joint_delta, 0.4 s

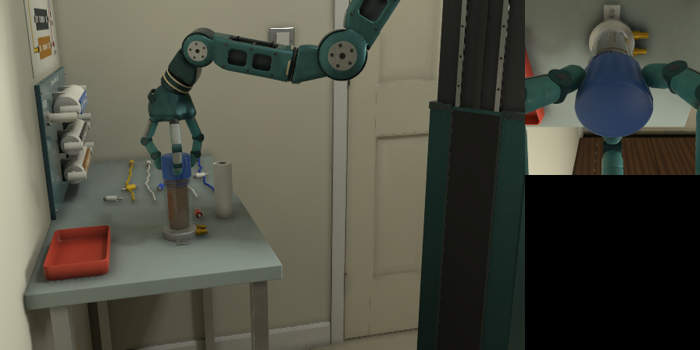R joints 42 24 78 -8 -63 -167, 444 -346 157, 0 0 -100, -59 80 1, 52, tips 0 -34 152, 31 18 152, -30 17 152. Torso joints 834. Base. Camera 977 670 440, -57 -77 -27, -80 60 -2

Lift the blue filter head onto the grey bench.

R494503557488437515485t500524490i469482484m530482484 B500500500
